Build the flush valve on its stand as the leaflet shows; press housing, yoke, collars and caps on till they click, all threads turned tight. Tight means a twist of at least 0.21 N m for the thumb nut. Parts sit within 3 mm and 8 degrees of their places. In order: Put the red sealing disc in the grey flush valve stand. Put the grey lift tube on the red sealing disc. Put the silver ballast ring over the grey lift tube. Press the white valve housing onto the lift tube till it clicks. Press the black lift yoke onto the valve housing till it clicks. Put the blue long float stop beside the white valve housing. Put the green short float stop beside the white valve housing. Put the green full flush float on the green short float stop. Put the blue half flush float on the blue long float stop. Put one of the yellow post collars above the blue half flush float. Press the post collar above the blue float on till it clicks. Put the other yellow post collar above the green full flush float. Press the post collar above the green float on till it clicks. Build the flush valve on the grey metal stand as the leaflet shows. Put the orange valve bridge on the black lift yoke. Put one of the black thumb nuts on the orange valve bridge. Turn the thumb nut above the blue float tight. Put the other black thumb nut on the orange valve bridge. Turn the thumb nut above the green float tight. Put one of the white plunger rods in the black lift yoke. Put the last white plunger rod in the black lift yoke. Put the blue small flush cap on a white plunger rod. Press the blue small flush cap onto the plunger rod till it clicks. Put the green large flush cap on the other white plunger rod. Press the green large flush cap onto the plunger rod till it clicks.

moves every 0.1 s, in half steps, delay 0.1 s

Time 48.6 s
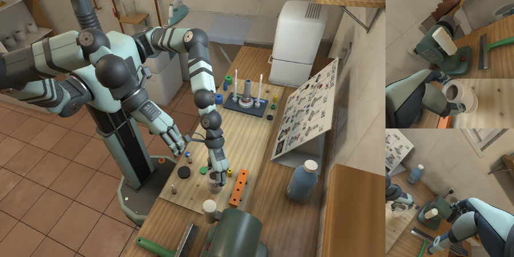C548 R472616345499600500581500441081t513490603i518589604m503590605r489590602e385572365 L503683362485599493460501592051t513491605i521428605m505428605r492465548e493606453

L536456596m499519496r500499499
L538460599
L538466599
L538468599
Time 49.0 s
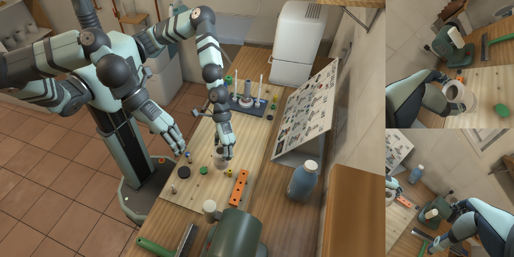C548 R473616345499600500581501441081t513490603i518589604m503590605r489590602e385572365 L510676380484598492460501592050t514491605i520428605m505428605r492465548e498599467

L538470599e518486593
L538470599
L539472601
L539472601
